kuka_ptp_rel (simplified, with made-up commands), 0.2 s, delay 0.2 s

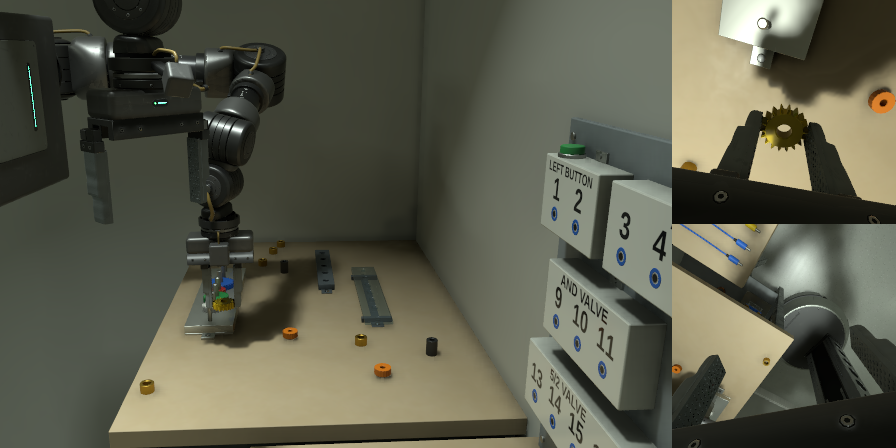R joints 131 33 -113 128 -70 28 -141, 419 -223 356, 0 0 -100, -59 -80 0, 110. L joints 90 19 -115 120 -68 -13 108, 400 144 90, 1 0 -100, 99 16 1, 38. Torso joints 835. Base. Camera 654 -881 517, -5 96 -27, 100 6 0

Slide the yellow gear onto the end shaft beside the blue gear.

R: PTP_REL {A1 0.01, A2 -0.09, A3 0.04, A4 0.01, A5 0.01, A6 0.03, A7 0.10}
L: PTP_REL {A1 0.62, A2 8.10, A3 -1.01, A4 3.75, A5 0.01, A6 -1.70, A7 -5.12}
L: GRIP(0.5)
